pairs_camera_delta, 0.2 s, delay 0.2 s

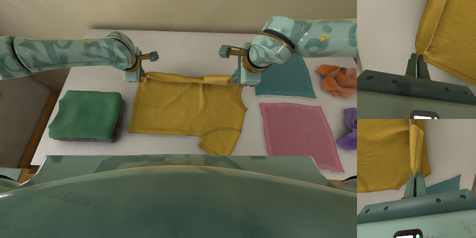R 205 -149 480, 2 5 100, 4 -100 5, 3. L -158 -196 568, 2 -6 100, -3 100 6, 5. Base. Head 0 69. Camera 1291, 0 -36 -93

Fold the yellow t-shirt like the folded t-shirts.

R: position x=-2 y=+49 z=+22 rotation rx=+0.6 ry=+0.0 rz=+0.0 grip=-3 | L: position x=-2 y=+11 z=+5 rotation rx=+5.3 ry=+0.1 rz=+0.0 grip=-5 | base forward=+0 left=+0 turn_left=+0.0
